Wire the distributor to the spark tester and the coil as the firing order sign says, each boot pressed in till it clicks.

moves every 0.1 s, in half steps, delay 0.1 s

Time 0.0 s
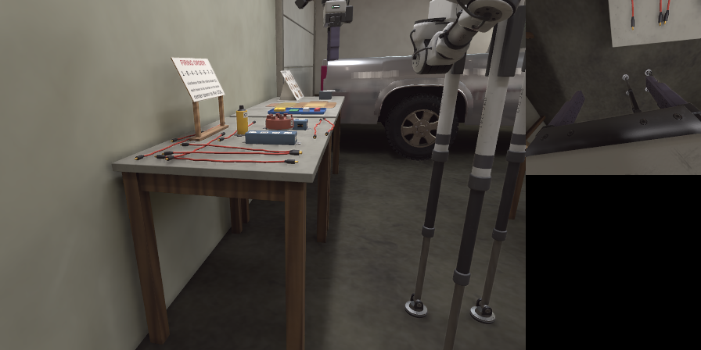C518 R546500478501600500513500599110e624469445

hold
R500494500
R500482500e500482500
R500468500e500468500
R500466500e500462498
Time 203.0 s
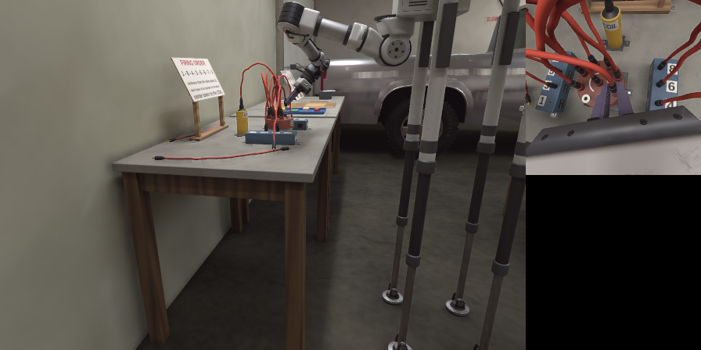C518 R525544637434575495491500600014e526462568

hold
hold
hold
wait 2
R500508498500502504500
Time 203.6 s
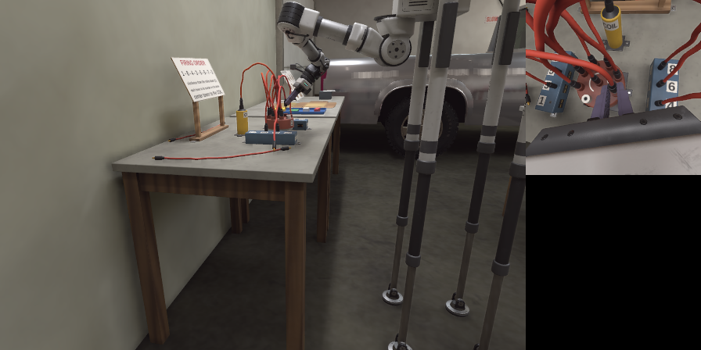C518 R525544637434575494491500600014e526463568

R500516498498502506500
R500522498498500506500
R500522500500500504500
R500520500
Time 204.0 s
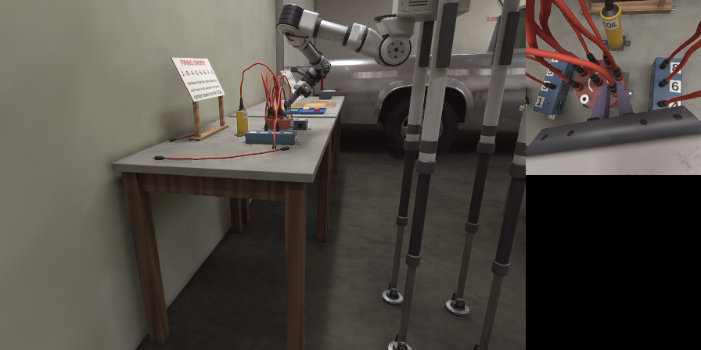C518 R525547637431572494492500600014e526464569

R500514500500500502500
R500516500
R500518500e499506508
R500516500
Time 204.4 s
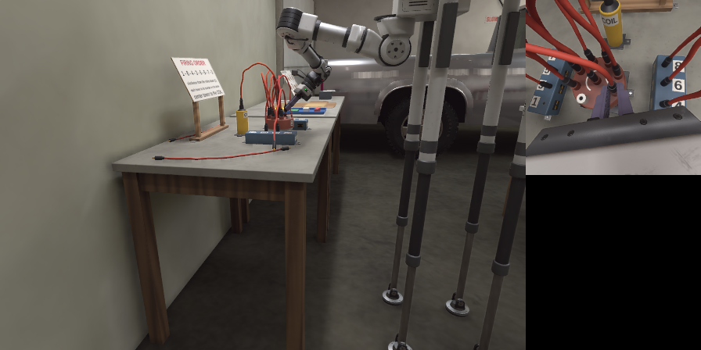C518 R525550637430571494492500600014e525467571

hold
hold
R498520500500500496500
R496528500500500494500
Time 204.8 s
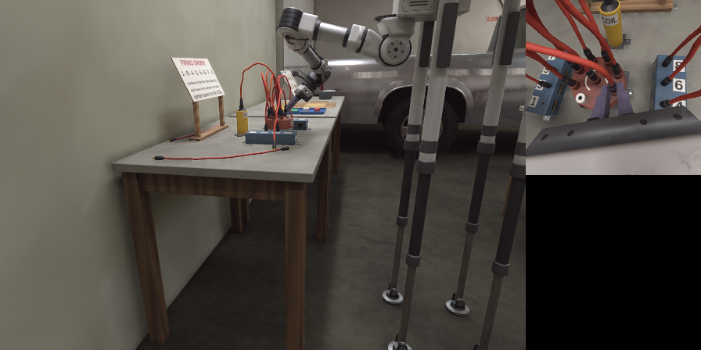C518 R525551637430571494492500600014e525467572

R496534500
R496538500499500492500
hold
R496528500
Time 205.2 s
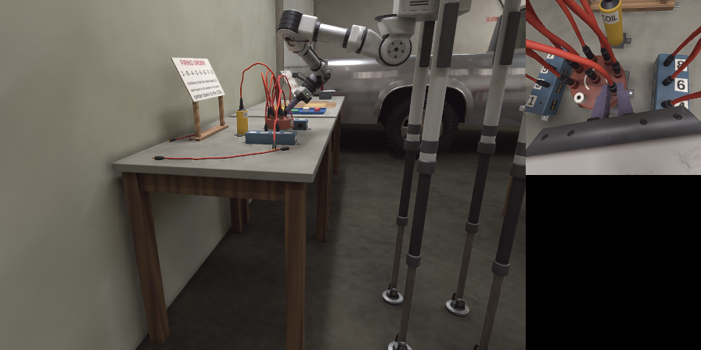C518 R524552637429571494491500600014e525469572

R498518500500502494500
R500506500
R500502500500502496500e502492496
R500498500
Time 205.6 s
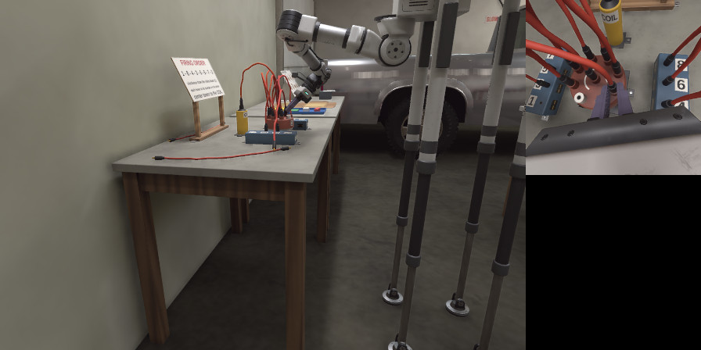C518 R524552637430571494491500600013e525468572

hold
hold
R500498502500500500510
hold
hold
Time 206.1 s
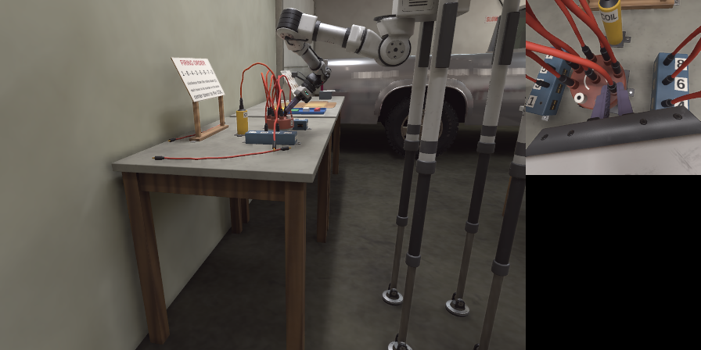C518 R524552637431572494492500600013e525467572

hold
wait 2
R504498500
R508496499
R518492499
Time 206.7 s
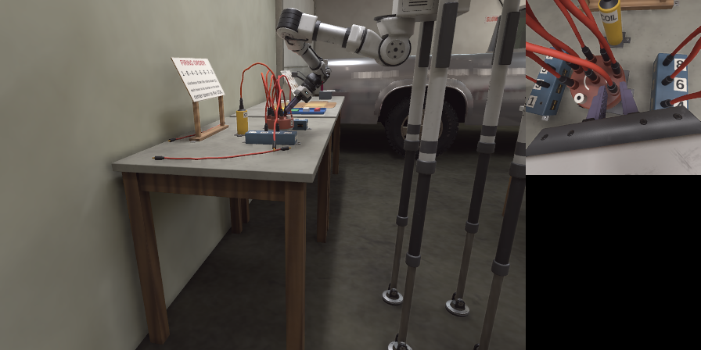C518 R524552637430572494492500600023e525467572

R524486496500502498520
R533476487501506492500
R536468473499512484500
R538458451498522474500e492492395
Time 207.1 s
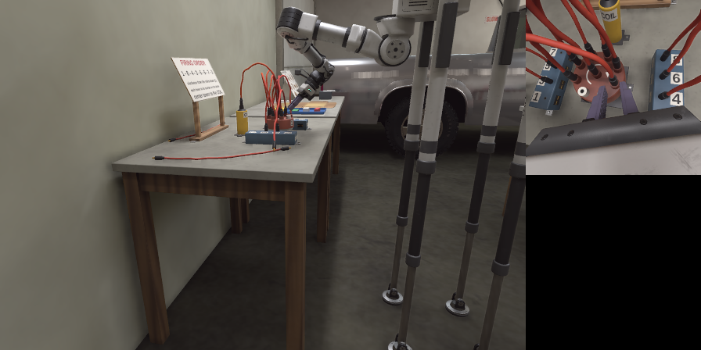C518 R529549636432573496493500600028e525466571

R532452430499530466500e498492345
R521450409495538459500e515490305
R510454394491546457500
R499468386489554457500
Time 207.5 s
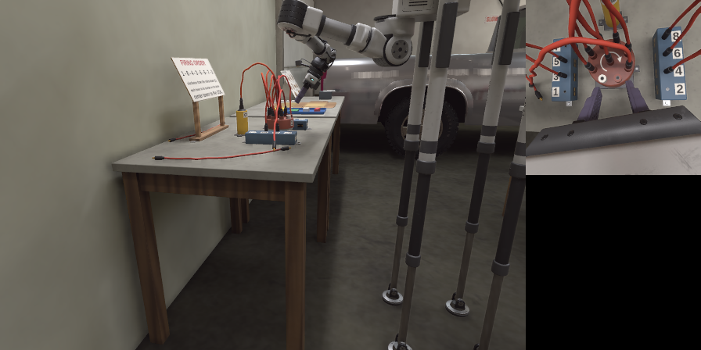C518 R536540623450586506513501599043e526463543

R489486381487558463500
R477504378484562469500
R469516377482564475500e585544366
R463522377482568479500e583538394
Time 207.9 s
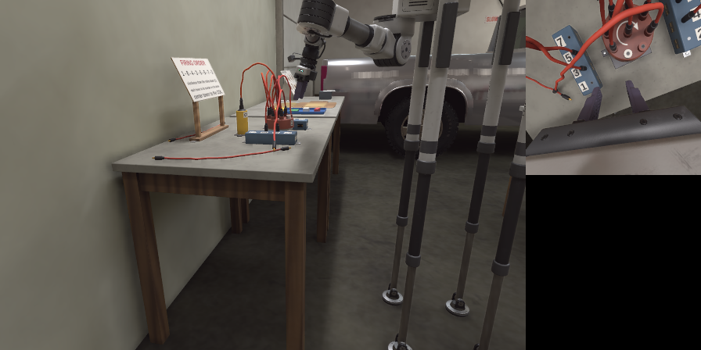C518 R535536600478597512550501586043e540469503

R462526377481568482500e574528420
R459530378479568484500
R457534384479568488500
R448540396479568492500
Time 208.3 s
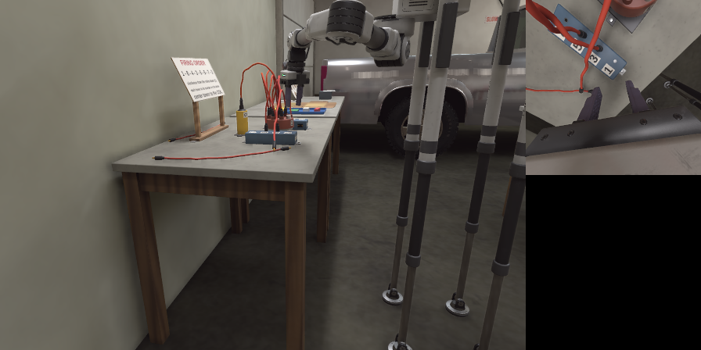C518 R527541575496600507584500555043e556476485

R439548409482568497500e515516487
R430560426484566499500e500518496
R424568440488562499500e488528505
R429570458492554501500e481530511
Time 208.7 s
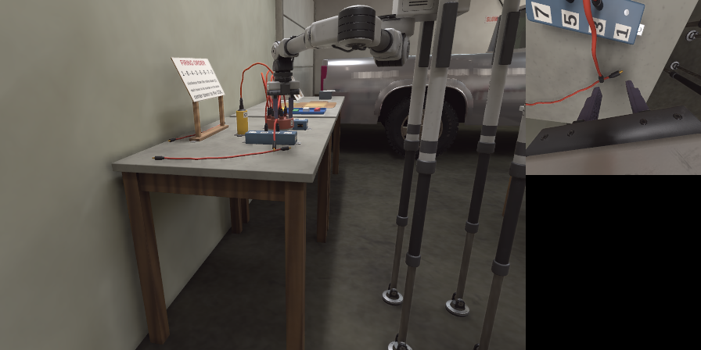C518 R516550557500600496599500511043e560480481

R438566473494544502500
R455554486496532502500
R470540498498520502500
R486526501498510502500
